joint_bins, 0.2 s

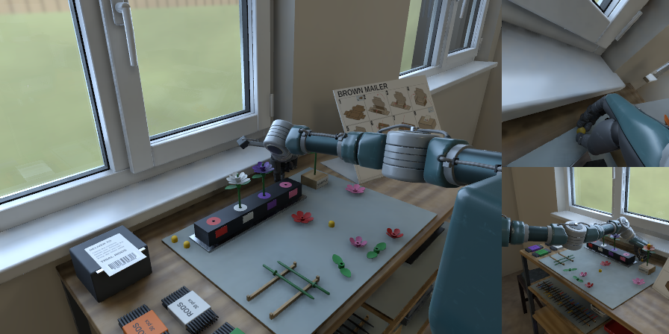R joints 77 6 -77 31 33 -66 71, 802 -129 825, 8 -6 -99, 81 -58 10, 7, tips 15 35 125, 24 56 126, 6 58 125, -10 41 62, -21 40 55. Torso joints 619. Base. Camera -43 375 1329, 82 -40 -42, -45 -89 -3

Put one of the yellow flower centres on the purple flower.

131 138 131 148 130 121 124 0 128 128 128 128 128 128 128 128 128 128 128 128 128 128 128 128 128 128 128
